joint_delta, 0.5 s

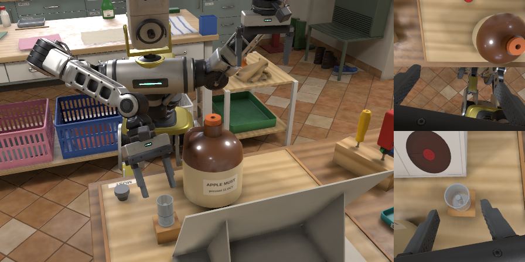R joints 126 9 -122 84 -76 45 -134, 563 31 134, 51 25 -82, 44 -90 0, 61. L joints -16 144 42 71 139 -115 21, 376 307 377, 0 0 -100, 0 -100 0, 110. Torso joints 261. Base. Camera 1262 85 700, -86 5 -51, 7 100 -2

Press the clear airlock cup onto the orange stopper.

R441465489436481478489493 B500500500
